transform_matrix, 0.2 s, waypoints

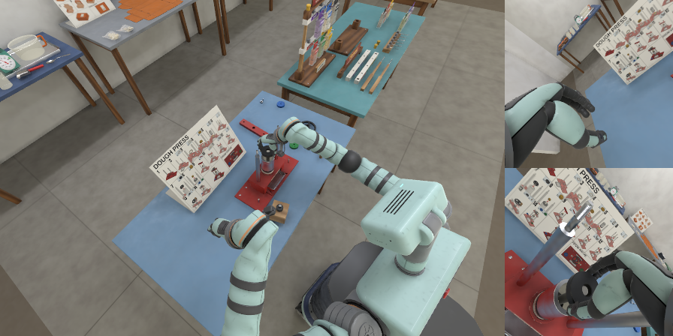R 708 -59 225, 0 -1 -100, 98 20 0, 48, tips 14 8 105, 17 69 105, 4 70 105. L 498 310 382, 0 0 -100, -93 -37 0, 33, tips 12 -17 104, 17 -62 105, 4 -62 105. Base. Camera 283 378 1019, 43 -35 -83, -69 -73 -5
right matrix: -0.197 0.980 -0.002 0.708 0.980 0.197 -0.006 -0.059 -0.006 -0.003 -1.000 0.225; gripper: 0.048; thumb: 0.014 0.008 0.105; index: 0.017 0.069 0.105; middle: 0.004 0.070 0.105
left matrix: 0.374 -0.927 0.003 0.498 -0.927 -0.374 -0.001 0.310 0.002 -0.003 -1.000 0.382; gripper: 0.033; thumb: 0.012 -0.017 0.104; index: 0.017 -0.062 0.105; middle: 0.004 -0.062 0.105
base: 0.000 0.000 0.000

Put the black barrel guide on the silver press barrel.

right matrix: -0.198 0.980 -0.002 0.708 0.980 0.198 -0.006 -0.058 -0.006 -0.003 -1.000 0.215; gripper: 0.033; thumb: 0.016 0.040 0.098; index: 0.017 0.049 0.101; middle: 0.005 0.057 0.102
left matrix: 0.374 -0.927 0.002 0.498 -0.927 -0.374 0.000 0.310 0.001 -0.002 -1.000 0.382; thumb: 0.012 -0.016 0.104; index: 0.017 -0.063 0.105; middle: 0.004 -0.063 0.105
